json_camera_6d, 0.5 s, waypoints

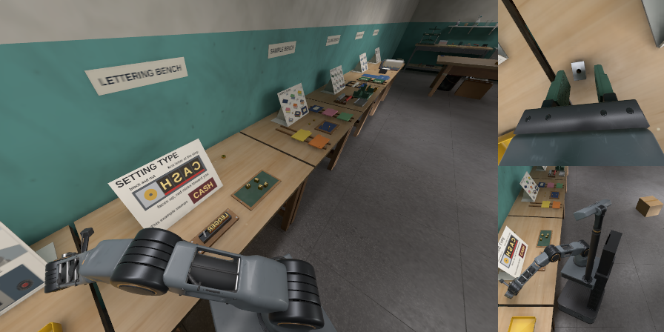R -536 345 610, -26 34 90, 86 -34 38, 42. Base. Camera 732, 0 -75 -66
{"arm": {"position": [-0.536, 0.345, 0.610], "rotation": [-0.433, -0.879, 0.203, 0.862, -0.338, 0.377], "gripper": 0.042}, "base": [0.000, 0.000, 0.000]}

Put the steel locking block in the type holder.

{"arm": {"position": [-0.550, 0.355, 0.635], "rotation": [-0.427, -0.881, 0.205, 0.867, -0.333, 0.372], "gripper": 0.038}, "base": [0.000, 0.000, 0.000]}
